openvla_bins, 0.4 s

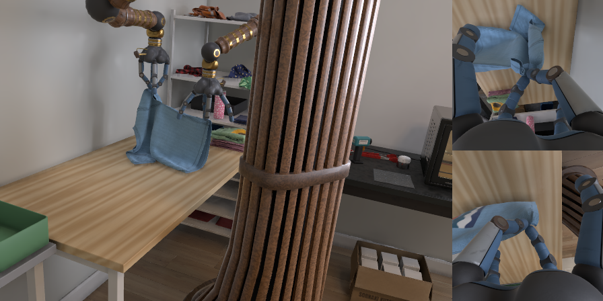R -89 -145 1730, -9 94 32, 16 33 -93, 0, tips 0 -12 178, 115 0 177, 0 6 174, -116 0 177. L -329 -291 1780, -9 94 32, -97 -2 -23, 0, tips 0 11 177, 116 0 177, 0 -7 174, -128 0 172. Base. Camera 1427, 9 -94 -32

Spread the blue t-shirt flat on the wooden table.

127 128 128 128 128 128 0 128 128 128 128 128 128 128 128 128 128 128 128 128 126 128 127 135 130 0 128 128 128 128 128 128 128 128 128 128 128 128 128 128 128
